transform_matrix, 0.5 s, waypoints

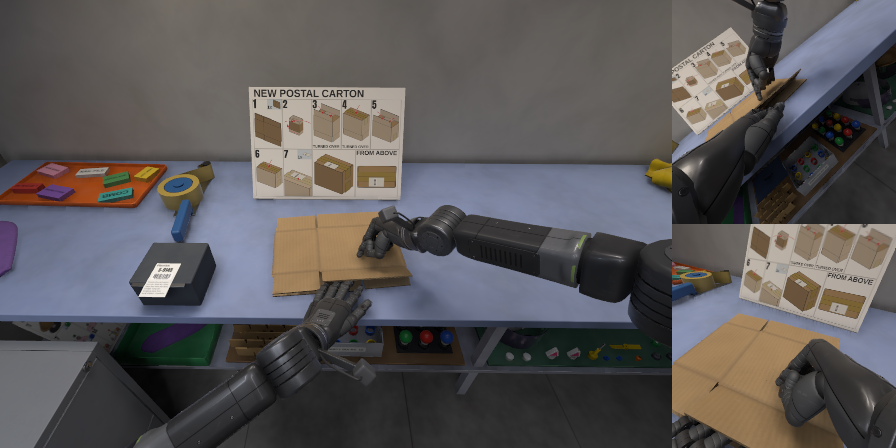R 621 -78 822, -4 54 -84, 99 10 2, 0, tips 21 44 80, 17 48 125, 6 43 74, -10 40 66, -22 39 60. L 456 -30 764, 22 -19 -96, -91 32 -27, 28, tips 55 -104 74, 27 -141 101, 5 -153 101, -17 -145 96, -40 -124 83. Base. Head -2 37. Camera 110 -3 1360, 75 -2 -66, -3 -100 0
right matrix: -0.094 0.995 -0.042 0.621 0.839 0.102 0.535 -0.078 0.537 0.015 -0.844 0.822; gripper: 0.000; thumb: 0.021 0.044 0.080; index: 0.017 0.048 0.125; middle: 0.006 0.043 0.074; ring: -0.010 0.040 0.066; little: -0.022 0.039 0.060
left matrix: -0.361 -0.906 0.220 0.456 -0.927 0.324 -0.189 -0.030 0.100 -0.273 -0.957 0.764; gripper: 0.028; thumb: 0.055 -0.104 0.074; index: 0.027 -0.141 0.101; middle: 0.005 -0.153 0.101; ring: -0.017 -0.145 0.096; little: -0.040 -0.124 0.083
base: 0.000 0.000 0.000
head: -0.031 0.653

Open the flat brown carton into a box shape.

right matrix: -0.089 0.995 -0.053 0.617 0.844 0.103 0.526 -0.079 0.528 0.002 -0.849 0.813; index: 0.017 0.046 0.124
left matrix: -0.351 -0.915 0.200 0.457 -0.930 0.317 -0.186 -0.028 0.107 -0.251 -0.962 0.757; gripper: 0.029; thumb: 0.056 -0.103 0.074; index: 0.026 -0.145 0.094; middle: 0.003 -0.154 0.099; ring: -0.018 -0.144 0.098; little: -0.039 -0.120 0.088
